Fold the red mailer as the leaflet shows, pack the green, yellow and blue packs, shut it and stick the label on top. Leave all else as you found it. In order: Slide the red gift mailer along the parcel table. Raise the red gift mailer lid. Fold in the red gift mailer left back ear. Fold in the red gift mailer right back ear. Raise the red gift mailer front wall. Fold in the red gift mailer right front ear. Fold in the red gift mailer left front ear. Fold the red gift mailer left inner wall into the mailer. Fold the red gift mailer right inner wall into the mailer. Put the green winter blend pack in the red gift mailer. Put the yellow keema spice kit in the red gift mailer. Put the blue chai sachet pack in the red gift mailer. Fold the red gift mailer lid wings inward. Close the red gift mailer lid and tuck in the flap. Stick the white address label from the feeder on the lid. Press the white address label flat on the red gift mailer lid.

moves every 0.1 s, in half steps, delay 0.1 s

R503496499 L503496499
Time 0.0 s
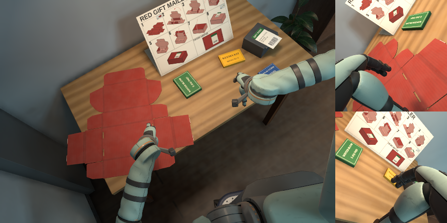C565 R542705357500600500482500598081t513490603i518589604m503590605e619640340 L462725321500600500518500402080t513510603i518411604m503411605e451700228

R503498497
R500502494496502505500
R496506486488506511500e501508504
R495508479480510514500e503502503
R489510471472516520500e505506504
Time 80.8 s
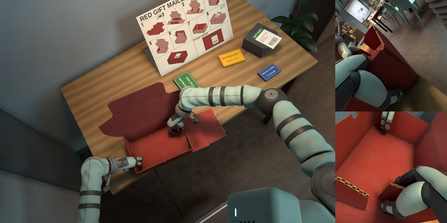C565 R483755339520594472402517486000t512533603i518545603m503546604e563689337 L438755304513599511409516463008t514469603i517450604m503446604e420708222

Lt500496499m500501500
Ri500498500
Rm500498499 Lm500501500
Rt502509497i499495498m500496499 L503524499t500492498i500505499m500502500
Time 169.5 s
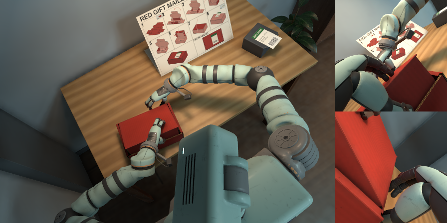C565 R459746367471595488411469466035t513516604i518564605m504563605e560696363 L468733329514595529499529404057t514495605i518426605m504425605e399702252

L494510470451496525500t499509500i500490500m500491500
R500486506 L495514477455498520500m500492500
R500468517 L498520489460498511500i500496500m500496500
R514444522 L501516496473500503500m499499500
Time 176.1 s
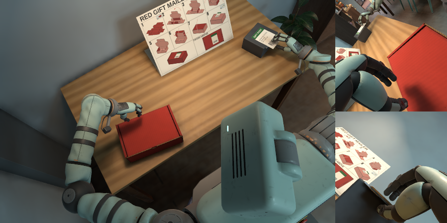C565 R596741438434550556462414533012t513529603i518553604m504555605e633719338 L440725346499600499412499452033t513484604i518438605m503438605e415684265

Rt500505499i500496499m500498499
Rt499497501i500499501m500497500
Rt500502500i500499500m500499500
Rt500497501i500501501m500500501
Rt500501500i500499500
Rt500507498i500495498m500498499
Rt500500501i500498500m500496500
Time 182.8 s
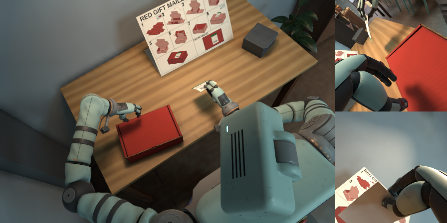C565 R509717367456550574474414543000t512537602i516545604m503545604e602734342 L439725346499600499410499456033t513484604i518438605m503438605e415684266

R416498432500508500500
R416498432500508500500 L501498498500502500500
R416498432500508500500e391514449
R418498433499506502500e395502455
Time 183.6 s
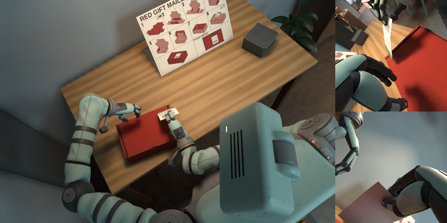C565 R471718338467550580481413546000t512537602i516545604m503545604e553738319 L438725345499600499409499458033t513484604i518438605m503438605e415684266

R439510451498504499500e420452497
R474532478497502501500e461472514
R497544497e486484527 L518502504
R506546502t501513495e493488527 L544512513
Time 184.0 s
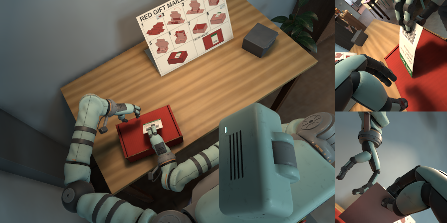C565 R460723329470549581483413546000t513537603i517545605m503545604e543731320 L438725345499600499409499458033t513484604i518438605m503438605e415684266

R506540500e492486523 L564520518
R506534496e490486518 L571524521
R504522495e492488512 L556518515
R503508497 L528506506
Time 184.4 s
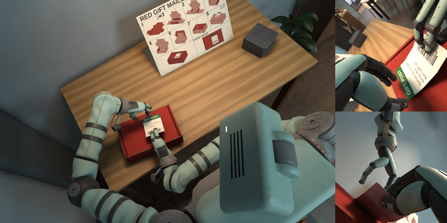C565 R461732329469550581483413547000t513537603i517545605m503545604e541728323 L452731349499600499409499458033t513484604i518438605m503438605e418688271

hold
hold
hold
hold
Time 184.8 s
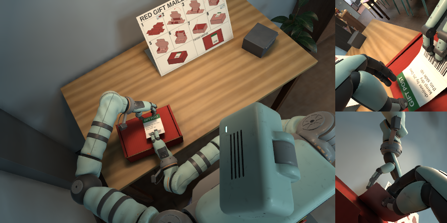C565 R461733329469550581482413547000t513537603i517545605m503545604e541728323 L453731349499600499409499458033t513484604i518438605m503438605e418688271

hold
R506496500 L506498502
hold
hold
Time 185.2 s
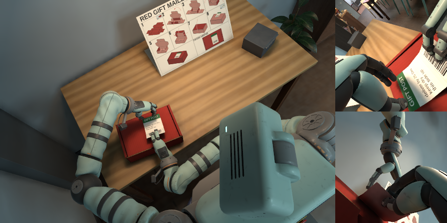C565 R461733329470550581482414547000t513537603i517545605m503545604e541729324 L453731350499600499409499458033t513484604i518438605m503438605e419688272

L503496499
hold
R500498500 L503498499
R493498502500498500500 L503506497
R486496504500496500500e479478516 L503514497
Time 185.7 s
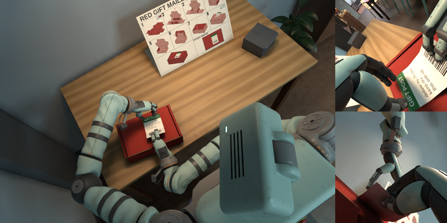C565 R460733329469550581482414547000t513537603i517545605m503545604e541728324 L453732350499600499409499458033t513484604i518438605m503438605e419689271

R490496503e482480515 L503512497
hold
R503496499
hold
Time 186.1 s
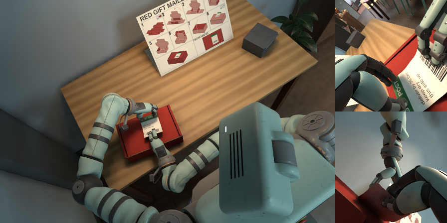C565 R458733330468550580481413547000t513537603i517545605m503545604e539726326 L453734349499600499409499458033t513484604i518438605m503438605e419690271

L503496499
hold
hold
R501498496
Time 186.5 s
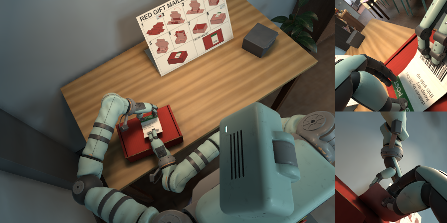C565 R458733330468550580481414547000t513537603i517545605m503545604e539726326 L453734349499600499409499458033t513484604i518438605m503438605e419690271

hold
hold
hold
L503504499
L503512499
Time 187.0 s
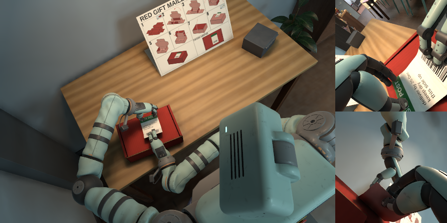C565 R458733329468550580481414547000t513537603i517545605m503545604e538726325 L453734349499600499409499458033t513484604i518438605m503438605e419690271

L504516499
L504514499
L503508499
Rt501509496i500492496m501495497
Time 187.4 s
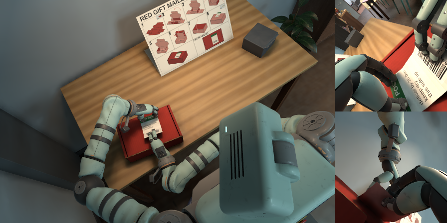C565 R458733329468550580482414547000t513537603i517545605m503545604e538726325 L454737349499600499409499458033t513484604i518438605m503438604e419692271

Rt500503499i500497499m500498499 L501504498500500500500m500499501
Rt500499500i500501500m500501500
Rt500499500i499501500m500502500
Rt500498500i500502500m500502500 Li500499501
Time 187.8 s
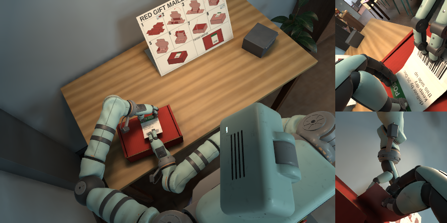C565 R458733329468550580482413547000t513536603i518546605m503546604e538725325 L454737349500600500409500458033t513484604i518438605m503438605e419692271

Rt500498500i500503500m500503500 Li500498501
Rt500492500i500506500m500506500 Lm500499502
Rt500488501i500507501m500506501
Rt500487501m500505501
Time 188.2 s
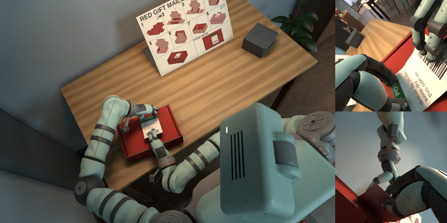C565 R458733329468550580481413547007t513531603i518551605m503551604e538725325 L454737349500600500409500458033t513484604i518438606m503438605e419692271

Rt500489500i500503500 Lm500498501
Rt500492500 Li501498500
Rm501501500
Rt500498500
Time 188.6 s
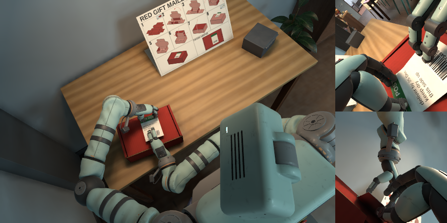C565 R458733329468550580482413547024t513519604i518555605m503555605e538725325 L454737349500600500409500458033t513484604i518438606m504438605e419692271

Rt500501500
Rt499502500 Li500499500
Rt499503500 Lm500497501
Rt499503500
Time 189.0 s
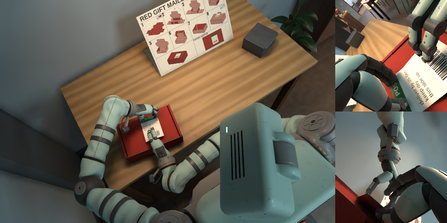C565 R458733329468550580482413547024t513519604i518555605m504555605e538725325 L454737349500600500409500458033t513484604i518437605m504438605e419692271

Rt499503500e492488512
Rt500503500e484476520 Lm500497502
R505496498e486480514
R515494486500502500500e501500498 Li499500500
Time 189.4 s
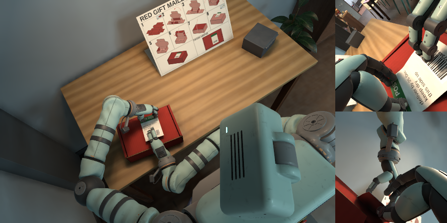C565 R458733329468550581481413546020t513523604i518555605m504555605e536722328 L454737349500600500409500458033t513484604i518437605m504438605e419692271

R524494474t499501500
R525494464500502500500
R525492458
R525494454e511522463 Lm499496502
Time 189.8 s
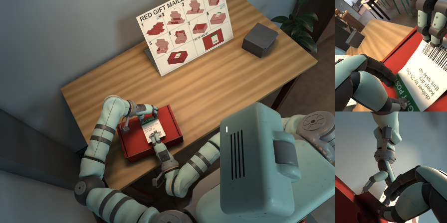C565 R463732322469550581482413547019t512524604i518555605m504555605e540728322 L454737349500600500409500458033t513484604i517437605m504438605e419692271

R534494457500496500500e519520481 L501500498
R566490487500484500500e561534526 L502486494
R598488517500474500500t501500500e605542564 L508478488
R613488529500468500500e626534576 L516484472m500500499
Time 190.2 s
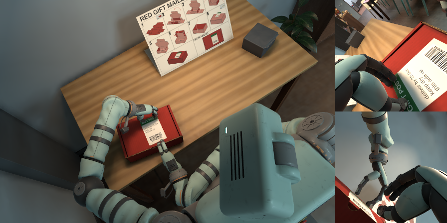C565 R473731318463551578478414545019t512524604i518555605m504555605e553735326 L453735348500600500409500458035t513484604i517437605m503435607e418691270

R614486532502468501500t500498500i500501500m500501500e628512583 L520498460m501502498
R608486538502470501500e613478599 L513512470m501503498
R596486553502472501500t500496500i500504500m500504500e597442617 L504518489
R582488573502478501500t500496500i500504500m500504500e581410624 L501512498m500501500
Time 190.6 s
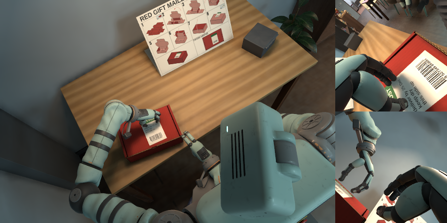C565 R497728325445550566467414538021t513522604i518556605m504556605e579731348 L456736342499600500409499458034t513484604i517437605m504437605e417692265

R569488586500482500500i500504500m500504500e569386618 L502500501
R560488583500486500500t500495500i500505500m500505500e561376598 L501484496i501501500
R550490569500490500500e548390568 L505474487
R529492538 L514482467
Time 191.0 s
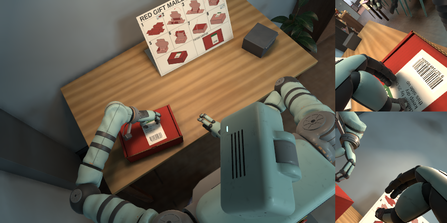C565 R512726343435550557462414533034t512516604i518562605m504563605e592707368 L457735342499600499409499458033t513484604i518438605m504438605e416690264

L517498457
R500496500 L510512472
L504520489
hold
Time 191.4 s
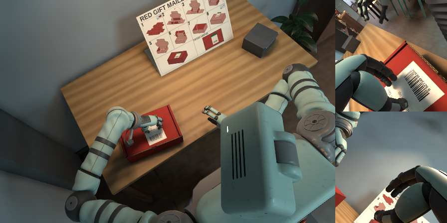C565 R513726344435550557462414533035t512515604i518563605m504563605e593704369 L459736336499600500409499458033t513484604i518438605m504438605e415691259

L503498499
L503482497
L505474487
L511482468
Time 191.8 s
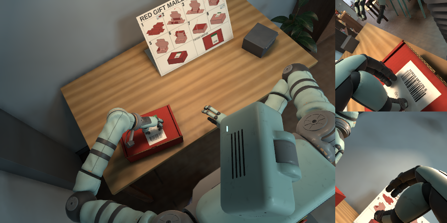C565 R513726345435550557462414533035t512515604i518563605m504563605e593705369 L459734335499600500409499458033t513484604i518438605m504438605e414690259

L516498459
L512514472
L506520489
hold
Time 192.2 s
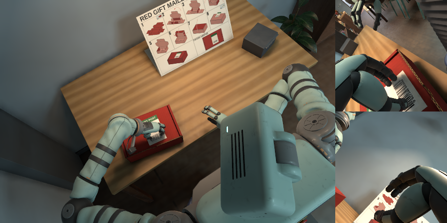C565 R513726345435550557462414533035t512515604i518563605m504563605e593704369 L461736329499600500409499458033t513484604i518438605m504438605e413691254

hold
hold
L501490498
L499470497
